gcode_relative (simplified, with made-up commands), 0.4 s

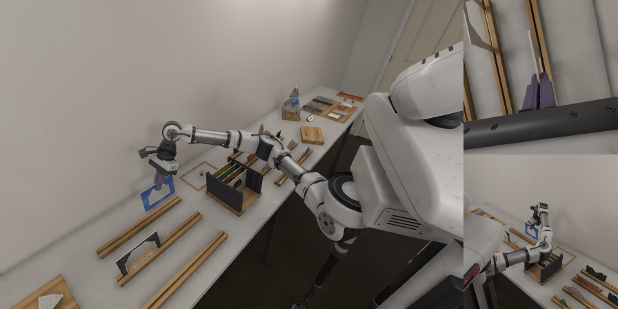R 855 -67 147, 19 41 -89, 91 -42 0, 2. Base. Camera 444 440 753, 19 -78 -60, -96 -26 3

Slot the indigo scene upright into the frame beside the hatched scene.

G91 G1 X-50.4 Y-26.9 Z63.5 A0.5 B-0.4 C0.0 S0.0
